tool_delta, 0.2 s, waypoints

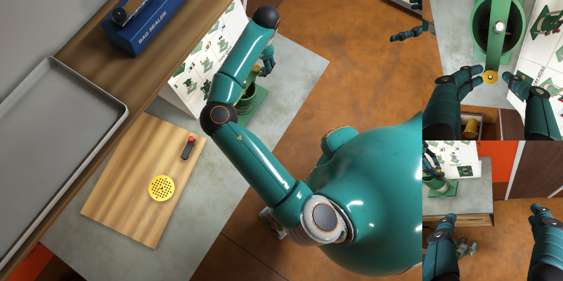R 564 735 603, -59 71 39, 56 0 83, 126, tips 0 -75 146, 12 74 147, -12 74 147. L 139 888 540, 1 100 0, -87 1 49, 33, tips 0 26 145, 12 -24 146, -12 -24 146. Base. Camera 1048, -1 95 30, 100 1 0

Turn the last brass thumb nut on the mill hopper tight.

R500500500t500500500i500500500m500500500 L500499500500500440499t500500500i500500500m500500500 B500500500
